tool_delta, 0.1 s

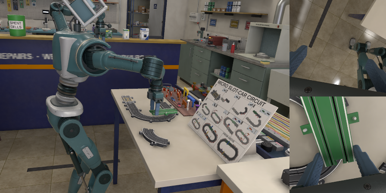R 87 529 1300, 0 100 0, 35 0 -94, 57. L -318 261 1908, 0 100 0, 51 0 -86, 110. Base. Camera 581, 2 33 95, 100 -6 0

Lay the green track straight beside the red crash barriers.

R508464500501500481489 L500500500 B500500500
